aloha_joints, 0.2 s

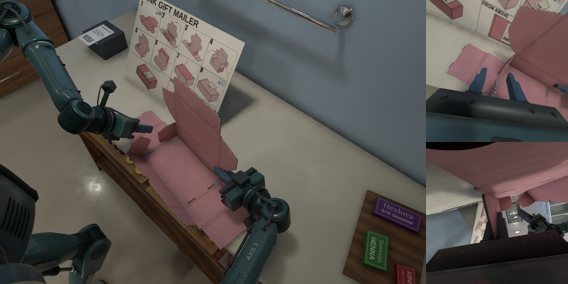R joints 49 33 -50 64 -53 71 -86, 546 -99 52, -1 96 -29, -100 0 2, 2. L joints 98 37 -111 131 -139 85 -59, 449 129 99, 68 7 -73, 26 -95 15, 44. Torso joints 353. Base. Camera 265 -432 771, 37 47 -80, 78 -62 0
[1.707, 0.653, -1.939, 2.294, -2.429, 1.476, -1.035, 0.40, 0.853, 0.570, -0.872, 1.109, -0.926, 1.236, -1.505, 0.02, 0.353, 0.000, 0.000, 0.000]

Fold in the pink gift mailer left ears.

[1.644, 0.571, -2.117, 2.341, -2.765, 1.515, -1.054, 0.40, 0.859, 0.575, -0.881, 1.118, -0.943, 1.225, -1.496, 0.00, 0.354, 0.000, 0.000, 0.000]
